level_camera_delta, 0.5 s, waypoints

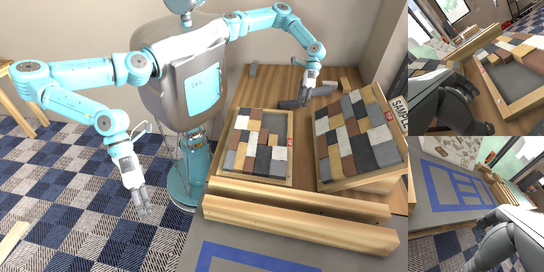R -228 551 381, 0 100 0, 33 0 -94, 96, tips 15 -12 123, 21 106 124, 4 106 125. L 381 639 901, -20 98 -9, 18 13 97, 58, tips 15 -10 125, 21 -83 125, 4 -84 125. Base. Camera 715, -7 67 74, 100 10 0

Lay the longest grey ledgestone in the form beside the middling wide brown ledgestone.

R500500500 L632510656512487479501t500501500i500500500m500501500 B500500500
